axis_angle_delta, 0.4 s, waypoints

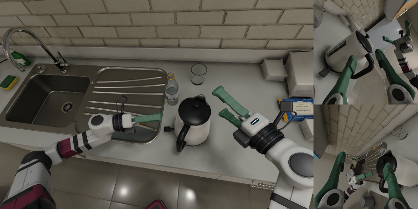R 575 196 336, 11 97 -23, 21 -24 -95, 100. L 434 333 208, 87 -48 -8, -11 -37 92, 50. Camera 332 88 741, 21 47 -86, 81 -58 -12

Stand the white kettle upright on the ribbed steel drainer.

right position: 0.0 0.0 0.0; rotation: -0.42 -0.22 0.88 0.2; gripper: 10.0
left position: -2.1 -2.3 -0.4; rotation: 0.74 -0.55 -0.39 25.7; gripper: 4.6
